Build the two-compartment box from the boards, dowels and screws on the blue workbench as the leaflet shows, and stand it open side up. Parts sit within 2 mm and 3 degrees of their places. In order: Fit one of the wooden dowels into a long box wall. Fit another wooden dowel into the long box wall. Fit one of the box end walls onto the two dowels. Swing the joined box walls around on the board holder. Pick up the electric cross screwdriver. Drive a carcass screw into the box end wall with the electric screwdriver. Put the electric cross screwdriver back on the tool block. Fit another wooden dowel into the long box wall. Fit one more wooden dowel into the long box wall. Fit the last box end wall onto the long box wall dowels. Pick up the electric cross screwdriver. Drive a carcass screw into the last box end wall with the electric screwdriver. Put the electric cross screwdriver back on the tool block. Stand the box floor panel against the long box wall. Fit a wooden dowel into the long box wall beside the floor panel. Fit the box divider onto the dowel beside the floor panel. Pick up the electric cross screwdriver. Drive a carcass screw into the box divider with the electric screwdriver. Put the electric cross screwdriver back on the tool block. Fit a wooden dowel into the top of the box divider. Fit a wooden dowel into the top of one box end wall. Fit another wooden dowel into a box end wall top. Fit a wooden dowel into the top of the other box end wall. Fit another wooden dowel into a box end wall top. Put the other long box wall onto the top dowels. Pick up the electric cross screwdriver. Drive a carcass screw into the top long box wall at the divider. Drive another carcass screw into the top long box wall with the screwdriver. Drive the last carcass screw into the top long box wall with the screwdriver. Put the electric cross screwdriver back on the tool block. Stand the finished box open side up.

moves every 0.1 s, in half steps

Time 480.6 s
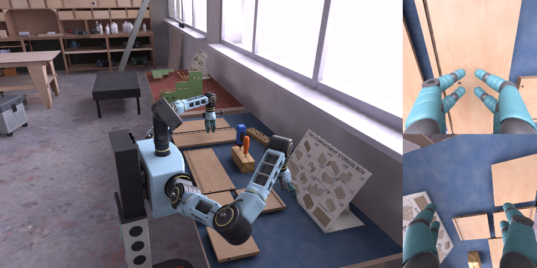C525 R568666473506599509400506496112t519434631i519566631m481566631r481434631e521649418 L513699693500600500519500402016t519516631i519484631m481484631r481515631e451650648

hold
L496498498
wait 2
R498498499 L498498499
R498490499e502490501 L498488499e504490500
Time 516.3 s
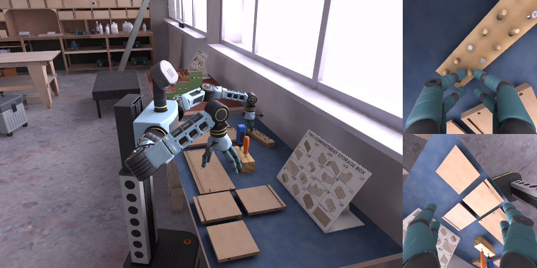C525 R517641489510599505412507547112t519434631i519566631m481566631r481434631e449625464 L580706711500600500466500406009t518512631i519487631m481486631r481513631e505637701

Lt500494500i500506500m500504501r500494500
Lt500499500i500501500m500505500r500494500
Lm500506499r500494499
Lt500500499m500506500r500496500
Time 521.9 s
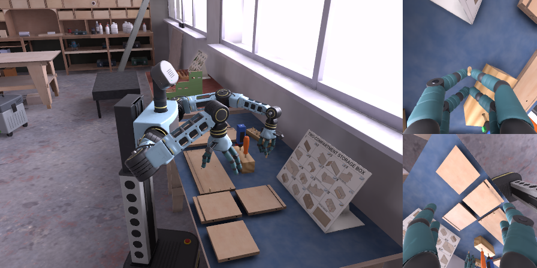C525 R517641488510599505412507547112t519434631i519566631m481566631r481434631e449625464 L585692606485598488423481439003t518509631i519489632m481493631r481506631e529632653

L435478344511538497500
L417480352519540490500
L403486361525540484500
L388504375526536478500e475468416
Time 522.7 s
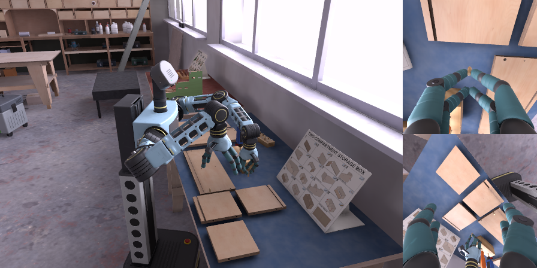C525 R517642488510599505412506547112t519434631i519566631m481566631r481434631e449625464 L552695562501599511404504473003t518509631i519489632m481493631r481506631e525626627

L382556465481506501500
L405540478482504504500
L427528488485502506500
L455516494
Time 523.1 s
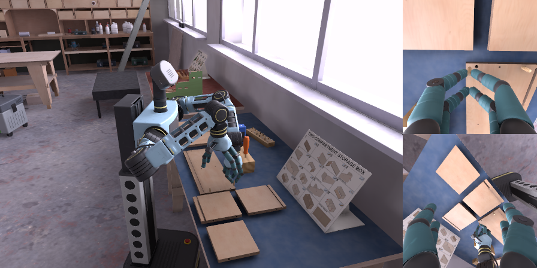C525 R517641488510599505412506547112t519434631i519566631m481566631r481434631e449625464 L535703556501600502403502476003t518509631i519489632m481493631r481506631e525626629

hold
hold
hold
hold
hold
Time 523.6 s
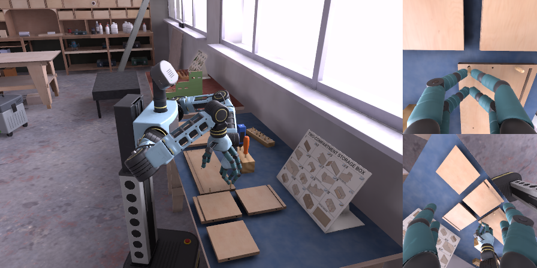C525 R517642488510599505412506547112t519434631i519566631m481566631r481434631e449625464 L533704556500600500403500476003t518509631i519489632m481493631r481506631e526627629

hold
hold
hold
L500500504
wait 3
L499504506
L499510506i500512495m500506497r500494497
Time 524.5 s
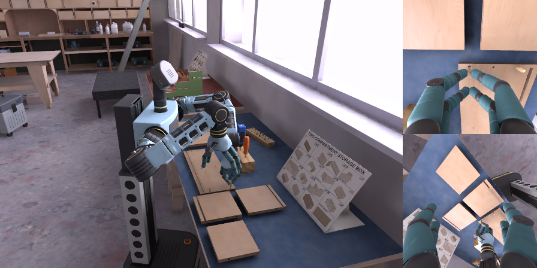C525 R517641488510599505412506547112t519434631i519566631m481566631r481434631e449625464 L533704556500600500403500476003t518509631i519489632m481493631r481506631e526627630

L499512506r500493497
L498512504t500494498
L498510504
L499508502
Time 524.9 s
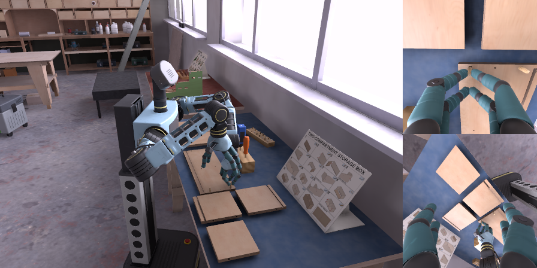C525 R517641488510599505412506547112t519434631i519566631m481566631r481434631e449625464 L533706557500600500403500476003t518509632i519490631m481493630r481505630e526628630

hold
L499502502
hold
hold
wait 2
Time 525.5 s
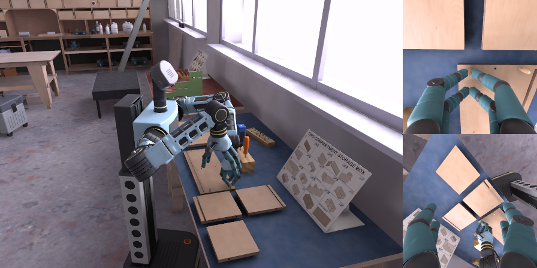C525 R517641488510599505412506547112t519434631i519566631m481566631r481434631e449625464 L533707557500600500403500476004t518510632i519490631m481493631r481506631e526628630

hold
Lt500497499i500505498m500503499r500497499
Lt500501500i500501500m500500501r500499500
Lt500502500i500498500m500498500r500502500
Lt500504500i500496500m500496500r500504500
Lt500506500i500493500m500494500r500508500
Lt500505499i500496500
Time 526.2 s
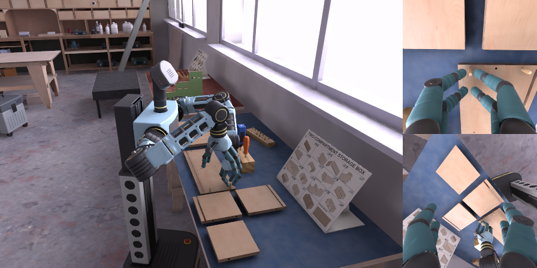C525 R517641488510599505412506547112t519434631i519566631m481566631r481434631e449625464 L533707557500600500403500476014t518515632i519485632m481488631r481511631e526628630

Lt500502499m500496500r500505500
Lt500499499r500503500
Li500501500
hold
L496494503
L496486503e496488498
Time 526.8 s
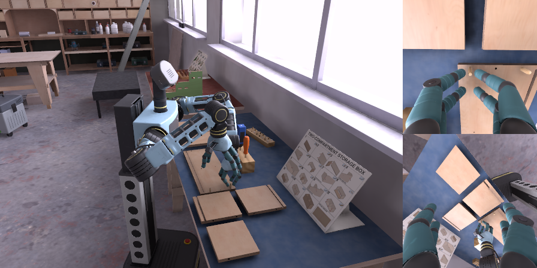C525 R517641488510599505412506547112t519434631i519566631m481566631r481434631e449625464 L533707557500600500403500476014t518515631i519485631m481485631r481515631e526628630

L498478504t500495500i500506500m500505500r500495500
L498474504
L499478502t500495500i500506499m500505500
Lt500495500i500506499m500505500r500495500
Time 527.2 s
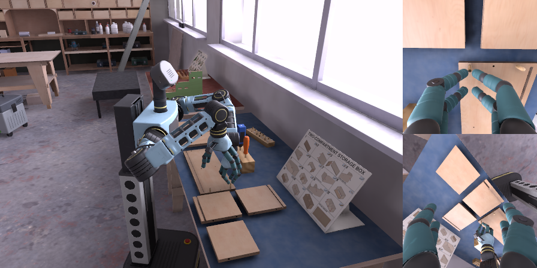C525 R517641488510599505412506547112t519434631i519566631m481566631r481434631e449625464 L533704557500600500403500476005t518511631i519490632m481489631r481511631e526625630

L499498502t500495500i500506500m500505500r500495500
L499506502t500495500m500505500r500495500
L498512504t500496498i500506497m500507497r500494497
L498516504t500489494i500516491m500516492r500485492
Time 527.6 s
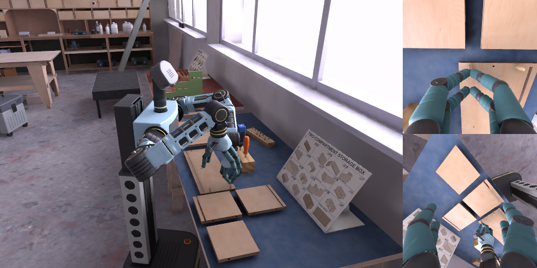C525 R517641488510599505412506547112t519434631i519566631m481566631r481434631e449625464 L533704557500600500403500476000t518507631i519494632m481494631r481507631e526626630

L496516503t500496498i500507497m500506498r500494498
L497516501t500494498i500509496m500509496r500491496
L497518501i500510496m500510496r500490496
L499522502t500493497i500511495m500511495r500489495
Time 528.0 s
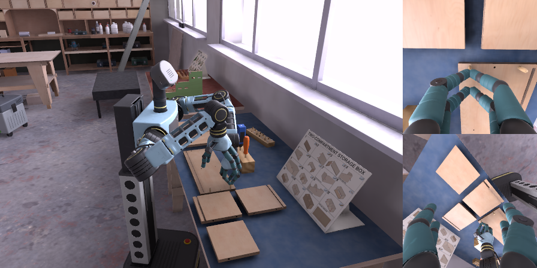C525 R517641488510599505412507547112t519434631i519566631m481566631r481434631e449625464 L533705557500600500403500476000t518505630i519495631m481494631r481506631e526627630

L499522502i500509496m500510496r500490496
Li500511495m500511494r500489495
Lt500493497i500513494m500512494r500488494
L499514502t500494498i500510496m500510495r500490495
Li500512496m500511495r500488495
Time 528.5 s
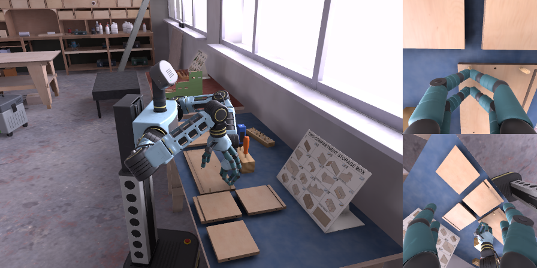C525 R517641488510599505412507547112t519434631i519566631m481566631r481434631e449625464 L533706557500600499403500476000t518504630i519495630m481495631r481506631e526627630

Lt500492497i500513495m500513494r500487494
R501502503502500501500t500506500i500494500m500494500r500506500 L499508502i500513494m500513493
R504524514513504509500t500512500i500488500m500488500r500512500 L497480501t500496498i500508496m500508495r500492495
R509548525528510520500t500512500i500488500m500488500r500512500 L497446501t500503500i500499499m500500498r500500498
R509568537539514528500t500511500i500489500m500489500r500511500 L499418502502492501500t500518501i500482500m500482500r500517500
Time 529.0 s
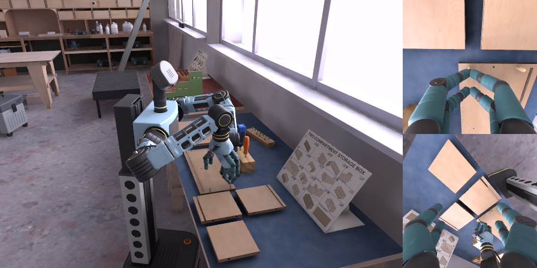C525 R518646491504599513414497550092t519446631i519555631m481555631r481445631e450625464 L533702556500600499403500476000t518508630i519493631m481493630r481507630e526626630

R507574542545518534500t500511500i500489500m500489500r500511500 L499408506498480504500t500527501i500473501m500473501r500527501
R503576545549522536500t500511500i500489500m500489500r500511500 L499426511494462506500i500476501m500476501
R501574544550526538500t500511500i500489500m500489500r500511500 L500450512493446510500
R500572541547528539500t500511500i500489500m500489500r500511500 L501468510492434511500e498482524
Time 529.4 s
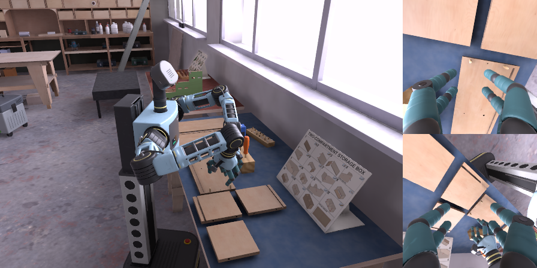C525 R519658498487591540424465555066t519460631i519542632m481542632r481458632e453628464 L533691558497600496411496455048t518533631i519469632m481468631r481532631e525620634

R499570536544530540500t500511500i500489500m500489500r500511500 L502476508490430515500e499486527
R498566533543530542500t500511500i500489500m500489500r500511500 L501478507486430517500
R495562529542532541500t500505500i500494500m500494500r500506500 L497480505485432519500
R495558527539534542500t500504500i500495500m500495500r500505500 L495482504483432523500
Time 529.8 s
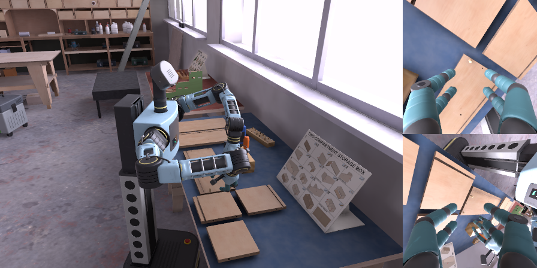C525 R518669504476574563445436554045t519471631i519532632m481532632r481468632e455632464 L533687558491599486436484425050t518533631i519467631m481467631r481533631e525618640

R495556522538536543500t500505499i500493499m500493499r500507499 L493484501481434526500
R495556518536536542500t500517495i500475493m500475493r500525493 L489488499478436529500
R497554514533536543500t500500499i500498500m500498500r500502500 L488490498477438531500
R497548510529532539500t500495501 L488492498476440532500
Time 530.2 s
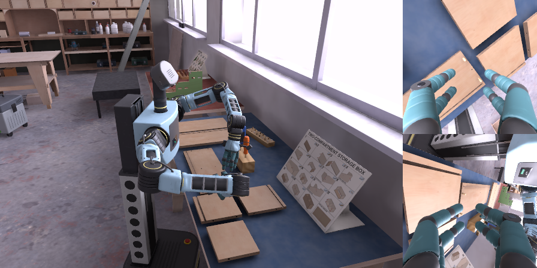C525 R518678507475552581474415547025t519478629i519520630m481520630r481480630e456636463 L532685557484594470471466411050t518533631i519467631m481467631r481533631e526619647

R496540507523528533500i500510502m500510502r500490502e502528496 L486492497474442536500
R495526504515520522500 L486494497473442538500
L485496499473444538500
L486498501474444538500
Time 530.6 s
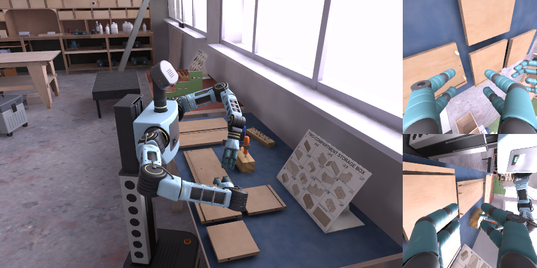C525 R518682507478542588490409541038t519473631i519527631m481527631r481473631e455640463 L529684556479584450509451413050t518533631i519467631m481467631r481533631e527622656

L486498504474444538500e495516552
L487500507475444541500
L488502509475442541500
L488502514478442540500
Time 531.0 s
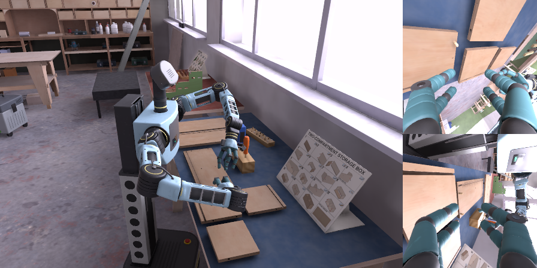C525 R518682507478542588490409541038t519473631i519527631m481527631r481473631e455640463 L528684556480571433547446430050t518533631i519467631m481467631r481533631e525625665

L488504518480442541500
L487504520484444542500
L487502520486444542500
L488500514489444544500
